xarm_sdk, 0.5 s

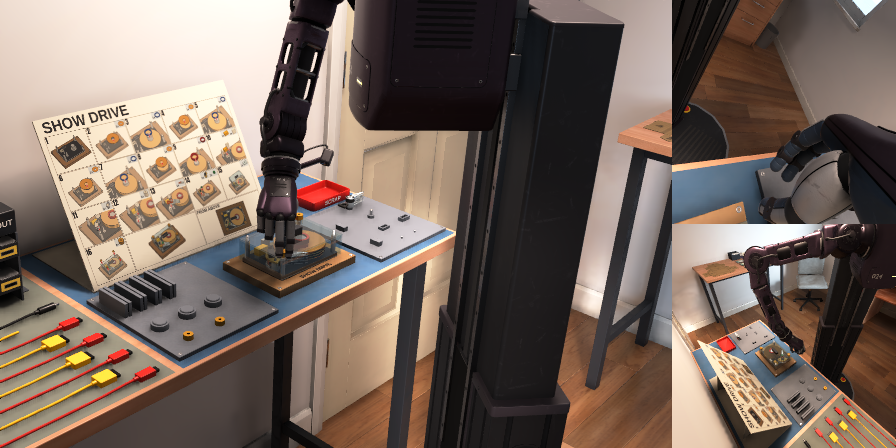R 164 -309 96, 1 0 -100, 14 99 1, 22, tips 12 22 105, 20 57 105, 5 57 106, -8 34 56, -18 33 50. Base. Camera 320 1025 754, -16 -90 -41, -99 15 6
arm.set_servo_cartesian([164.1, -309.3, 95.8, 179.7, 0.5, 172.0])
arm.set_gripper_position(236)
arm.move_thumb(12.3, 21.9, 104.8)
arm.move_index(20.1, 56.9, 105.5)
arm.move_middle(4.9, 56.8, 105.6)
arm.move_ring(-8.2, 33.5, 55.6)
arm.move_little(-17.6, 32.8, 49.7)
base.move(0.0, 0.0, 0.0)

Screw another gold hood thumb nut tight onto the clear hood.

arm.set_servo_cartesian([207.6, -269.1, 92.6, 179.7, 0.0, 215.2])
arm.set_gripper_position(230)
arm.move_thumb(12.2, 22.0, 104.7)
arm.move_index(19.5, 57.1, 105.8)
arm.move_middle(4.9, 56.9, 105.6)
arm.move_ring(-8.2, 33.4, 55.5)
arm.move_little(-17.3, 32.9, 49.5)
base.move(0.0, -0.1, 0.0)
